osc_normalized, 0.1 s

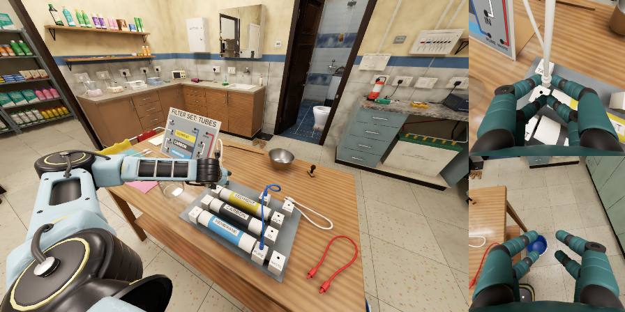R 538 -379 312, 67 -1 -74, -1 -100 0, 26, tips 18 -21 131, 19 21 131, -19 21 131, -19 -20 131. L 479 397 118, 58 35 -74, 50 -87 -1, 8, tips 18 11 130, 19 -13 131, -19 -5 130, -19 5 130. Base. Head 37 34. Camera 123 54 570, 66 50 -57, 60 -80 0

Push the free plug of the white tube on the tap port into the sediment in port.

[0.000, 0.000, 0.000, 0.000, 0.000, 0.000, 0.54, 0.000, 0.000, 0.000, 0.000, 0.000, 0.000, 0.000, 0.000, 0.000, 0.000, 0.000, 0.000, -0.003, 0.003, -0.014, -0.009, 0.002, -0.032, 1.00, 0.000, 0.000, 0.000, 0.000, 0.000, 0.000, 0.000, 0.000, 0.000, 0.000, 0.000, 0.000, 0.000, 0.000, 0.000, 0.000, 0.000]
